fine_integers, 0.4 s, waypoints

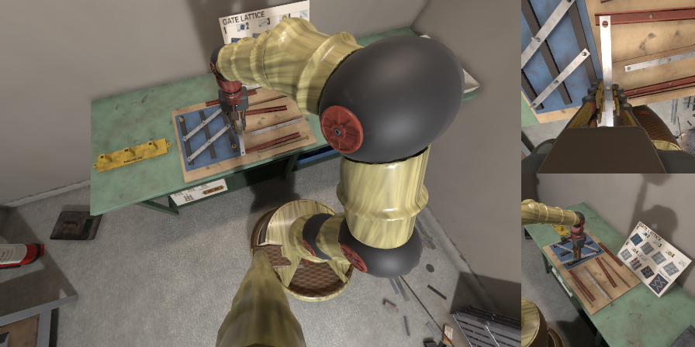R 472 252 116, 1 -1 -100, 10 -99 1, 18. Base. Camera 31 191 714, 36 -2 -93, -6 -100 0
47178,25182,11628,31296,1643,225,1778,0,0,0

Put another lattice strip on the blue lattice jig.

46571,30921,11683,30217,8342,219,1074,1,-4,0
